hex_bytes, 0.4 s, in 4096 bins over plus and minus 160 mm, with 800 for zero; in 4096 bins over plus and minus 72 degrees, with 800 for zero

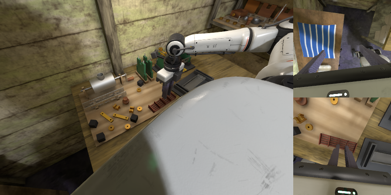R 100 464 409, 0 100 0, 71 0 71, 20. L -561 234 -88, 0 100 0, 69 0 72, 128. Base. Head -46 50. Camera 529, 0 77 64, 100 0 0

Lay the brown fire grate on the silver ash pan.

8237338958057F68B1D87800800800800800800000800800800800800
